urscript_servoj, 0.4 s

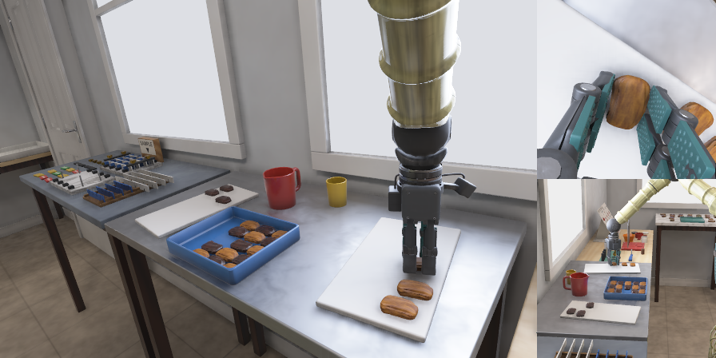R joints 130 47 13 95 -59 -46 -96, 730 -516 37, 1 0 -100, -92 -40 -1, 35. Torso joints 711. Base. Camera 193 -710 391, 67 68 -32, 68 -73 -12
servoj([2.2642, 0.8170, 0.2264, 1.6634, -1.0301, -0.8114, -1.6786])
rq_move(175)
set_torso([0.711])
set_base([0.000, 0.000, 0.0000])

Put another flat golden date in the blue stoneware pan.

servoj([2.3493, 0.7566, 0.2136, 1.7936, -1.0400, -0.7911, -1.4896])
rq_move(179)
